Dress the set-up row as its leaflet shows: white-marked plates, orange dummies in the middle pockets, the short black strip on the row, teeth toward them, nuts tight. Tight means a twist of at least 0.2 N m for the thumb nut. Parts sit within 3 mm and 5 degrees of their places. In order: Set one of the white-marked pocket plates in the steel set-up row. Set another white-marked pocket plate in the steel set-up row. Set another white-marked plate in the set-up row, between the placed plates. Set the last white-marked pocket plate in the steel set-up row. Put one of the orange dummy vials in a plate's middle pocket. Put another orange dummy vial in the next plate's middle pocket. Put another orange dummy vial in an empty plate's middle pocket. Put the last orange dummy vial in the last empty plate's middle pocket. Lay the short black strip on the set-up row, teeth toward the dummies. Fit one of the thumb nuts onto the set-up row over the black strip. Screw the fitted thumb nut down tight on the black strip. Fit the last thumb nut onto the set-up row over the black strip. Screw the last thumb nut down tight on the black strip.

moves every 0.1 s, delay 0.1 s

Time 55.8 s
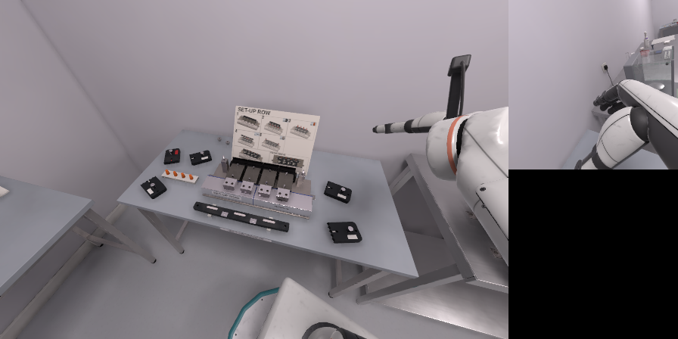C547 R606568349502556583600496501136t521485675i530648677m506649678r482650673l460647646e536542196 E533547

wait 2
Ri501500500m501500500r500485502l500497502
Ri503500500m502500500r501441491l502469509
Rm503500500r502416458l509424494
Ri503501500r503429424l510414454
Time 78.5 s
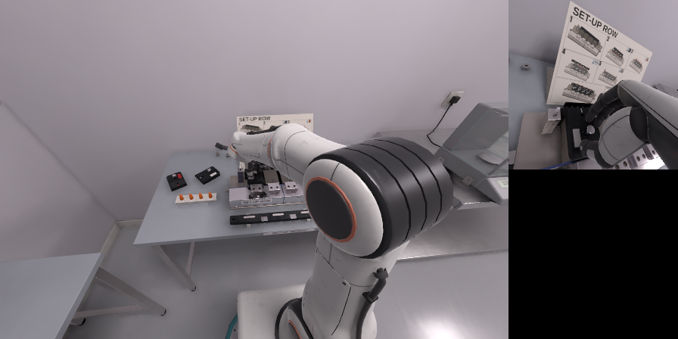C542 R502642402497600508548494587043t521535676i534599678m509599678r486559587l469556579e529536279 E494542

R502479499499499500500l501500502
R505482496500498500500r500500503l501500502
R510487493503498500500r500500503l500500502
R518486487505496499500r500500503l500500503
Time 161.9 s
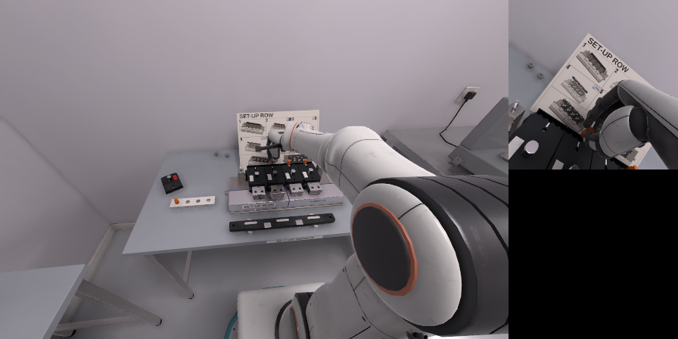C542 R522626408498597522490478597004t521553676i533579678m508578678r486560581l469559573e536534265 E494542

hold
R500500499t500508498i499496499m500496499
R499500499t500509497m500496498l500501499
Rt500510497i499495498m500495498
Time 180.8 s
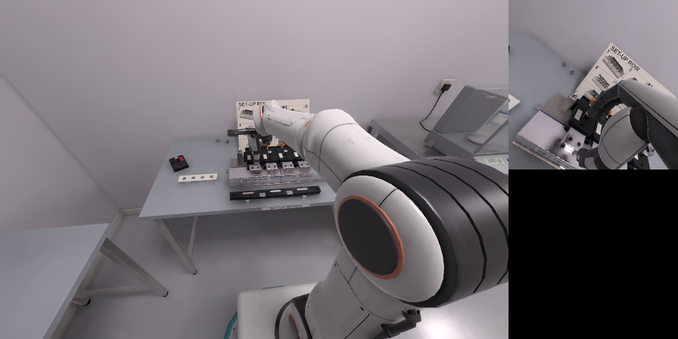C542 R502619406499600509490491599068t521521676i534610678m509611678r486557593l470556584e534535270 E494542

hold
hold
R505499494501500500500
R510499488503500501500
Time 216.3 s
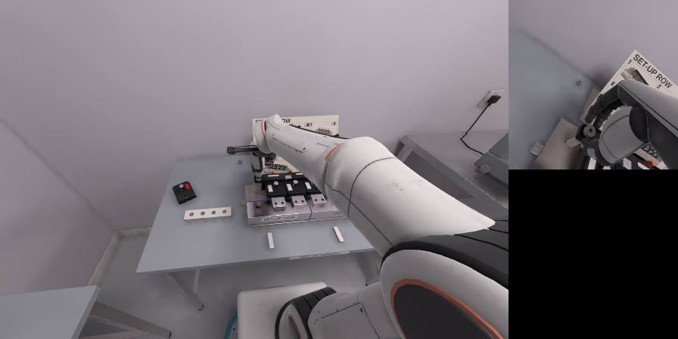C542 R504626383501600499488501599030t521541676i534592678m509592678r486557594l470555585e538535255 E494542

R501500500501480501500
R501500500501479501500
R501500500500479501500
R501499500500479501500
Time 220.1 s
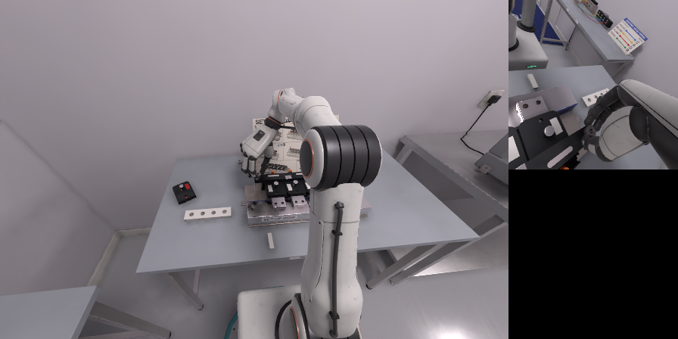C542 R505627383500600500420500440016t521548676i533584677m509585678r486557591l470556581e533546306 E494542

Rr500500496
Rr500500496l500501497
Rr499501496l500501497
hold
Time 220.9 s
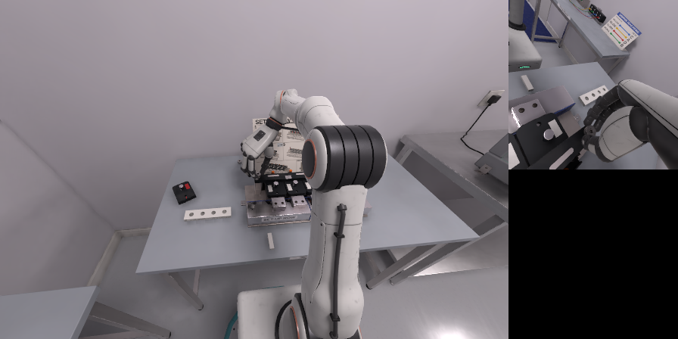C542 R505627383500600499413500451015t522548676i534584677m508585678r486558582l469559574e534545304 E494542

R500499499501544500500t502526491i497489496m500486494r499502498
R500499499502547501500t503529489i497487495m499485493
R500499498502547501500t503530489r500502499
R500499498502543500500
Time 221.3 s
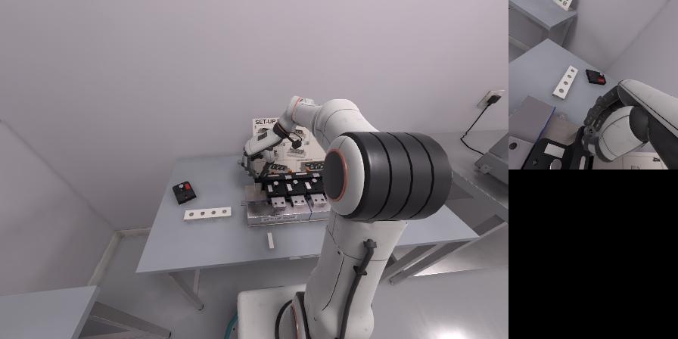C542 R504627383500600498401501515015t522548676i534584677m509584678r486560580l469559572e536538288 E494542

R500498499503538500500
R500498499503535500500
R500498499502532500500
R500498499502527499500
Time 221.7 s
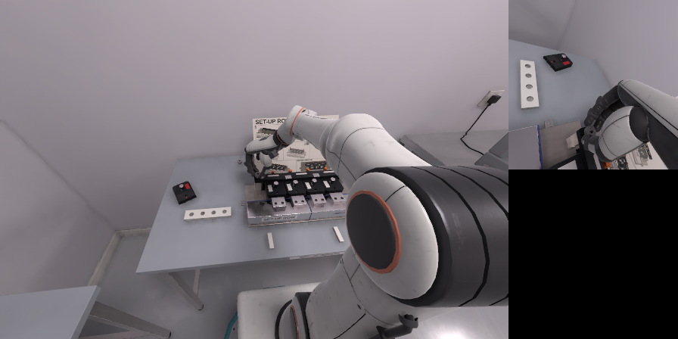C542 R504627383500600498425501566015t522548676i534583677m508584678r486561580l469559572e536534268 E494542

R500499499502523499500
R501499499502521499500
R501498499501521499500
R500498499501521499500
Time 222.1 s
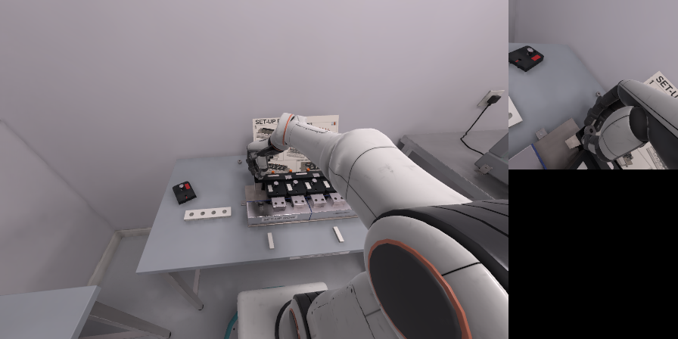C542 R504627383500600499454501589014t522548676i534584677m508585678r486561580l469559572e537534259 E494542

R500499499501521500500t501529489
R500498499501520500500
R500498499500520499500
R501498499500520499500
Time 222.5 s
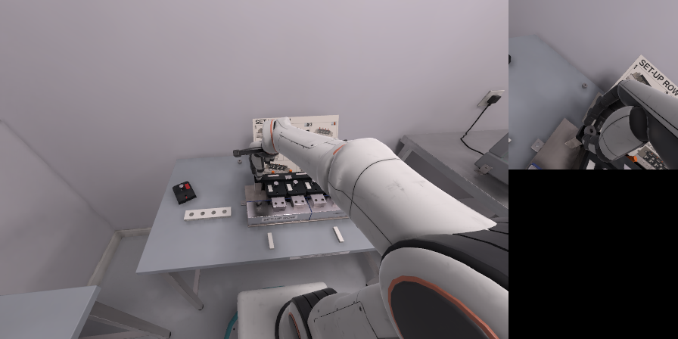C542 R504627383499600500484500599014t521549676i534584677m508585678r486561580l469559572e538535254 E494542

R501499499500521500500
R501499499500524500500
R501498499499526499500
R501498499499527499500
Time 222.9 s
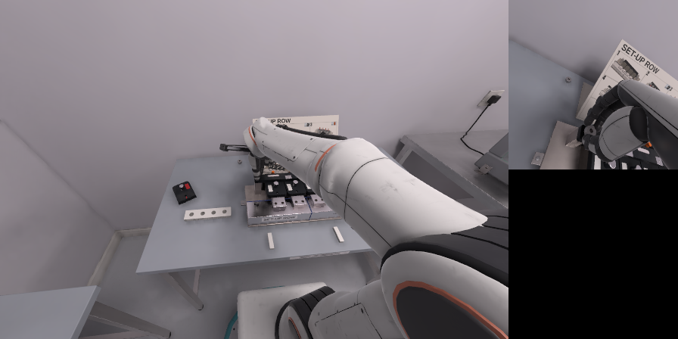C542 R504627383499600500519500598014t521549676i534584677m508585678r486561580l469559572e539535255 E494542

R501499500500532499500
R502499500499541499500
R502498500499548499500
R502499500499549499500
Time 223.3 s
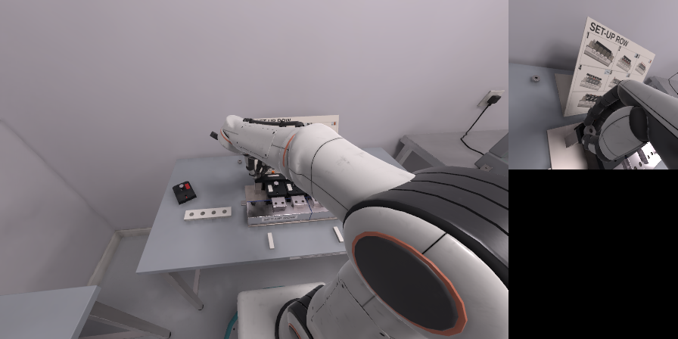C542 R504627383499600501568500573015t522548676i534584677m508585678r486561580l469559572e535534265 E494542

R503499500499550500500
R503498500498550500500
R503498499498551500500
R503499499498553500500
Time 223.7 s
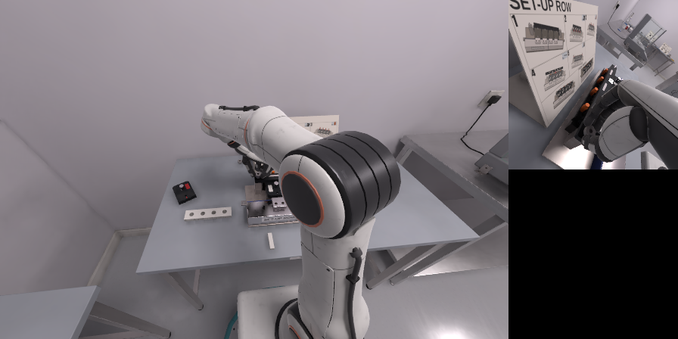C542 R504627383500600502600500505015t522548676i534584677m508584678r486561580l469559572e523538285 E494542

R503499499498552501500
R503499499498552501500
R503499499499552501500
R503499499499552501500
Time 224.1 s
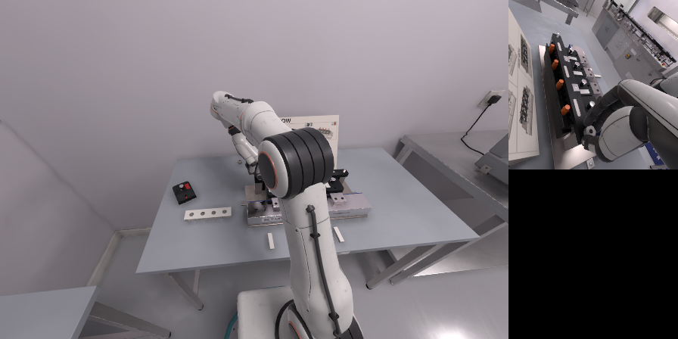C542 R505627383501600501573500432015t521548676i534583677m508584678r486561580l469559572e517548305 E494542

R503499499499550502500
R502499499500544502500
R502499499500540502500
R501498499500529502500
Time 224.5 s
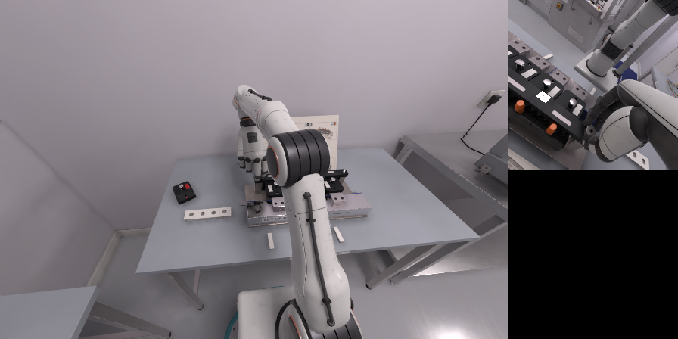C542 R505627383502600500509500400015t521548676i534583677m508584678r486561580l469559572e520554316 E494542

hold
hold
R501498499501500502500t502525491i498490496m500487494
Rt501512497i499495499m500494498
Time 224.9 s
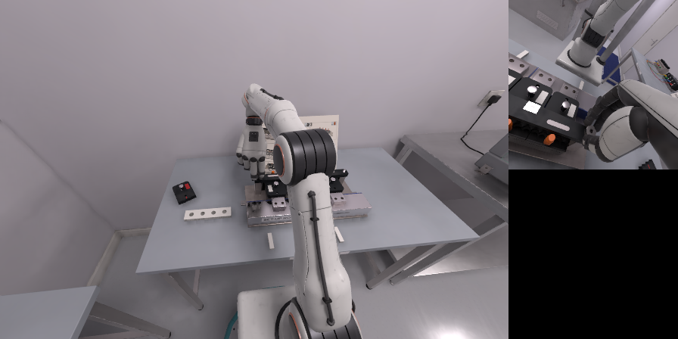C542 R505627383501600500491500400015t521548676i534583677m508585678r486561580l469559572e524554317 E494542

R501497499500499501500t500499500i499500500m500499500
R501497499500498500500i500501500m500501500
R500498499500494500500t500499499i500501499m500501499
R500498499500484500500t500499499i500502499m500502499
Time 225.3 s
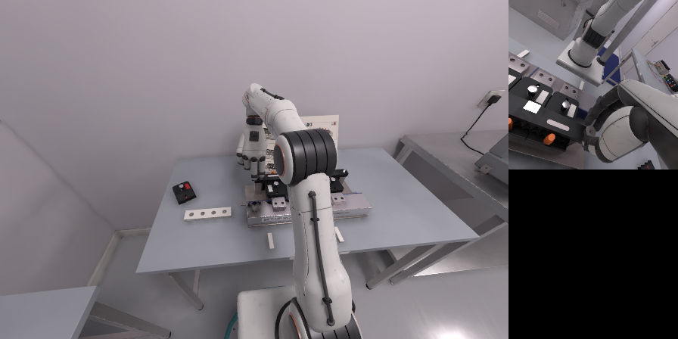C542 R505626383500600500493500400019t521546676i534585678m508586678r486561580l469559572e524554316 E494542

R501499499500473500500t500498500i500503500m500503500
R501500499500461500500t500495501i500506501m500506500r500500504l500499502
R500500499500452499500t500496501i500504501r500497508l501497507
R500500498500448499500m501502500r500498505l501498505
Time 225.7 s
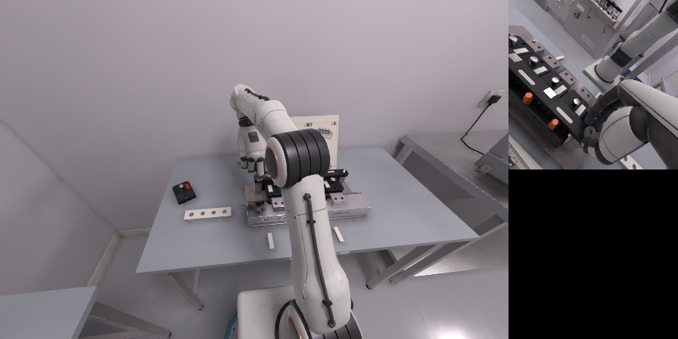C542 R505626384499600500540501408027t521542677i534590678m508591678r486561582l469559574e520553314 E494542

R501499498500448499500t501500500i500501500r500497508l501498508
R501499498500448499500r500498507
R500499498501448499500l501499505
R500499499501447499500r500500503
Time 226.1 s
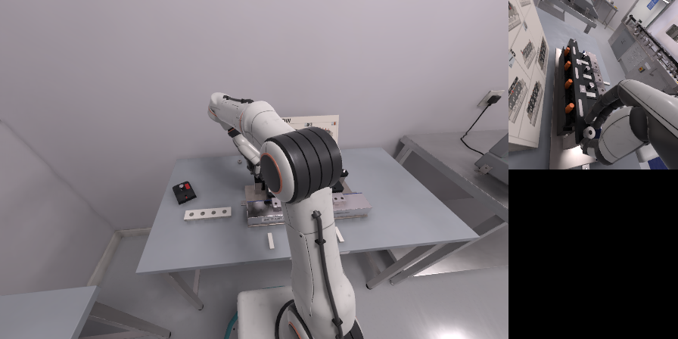C542 R505627383499600499593501464029t521541677i534592678m509592678r486557592l470556583e517546301 E494542

R500498498501447499500l500500501
R500498498501448500500l500500501
R500499498501449500500
R500499498501448500500
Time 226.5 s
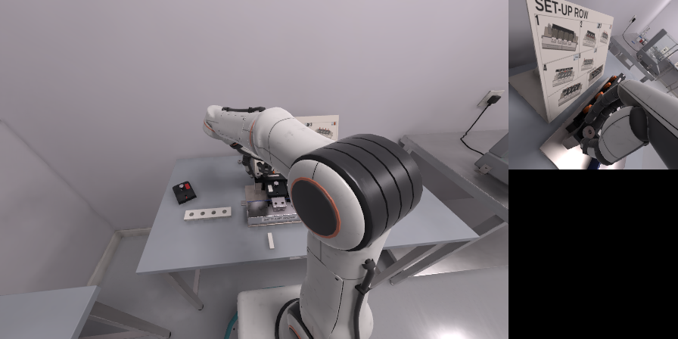C542 R505627383500600498591501542029t521541677i534592678m509592678r486557594l470555584e525537281 E494542

R500499498502451501500
R500499498502457501500
R500499498502464501500
R500499498501467502500
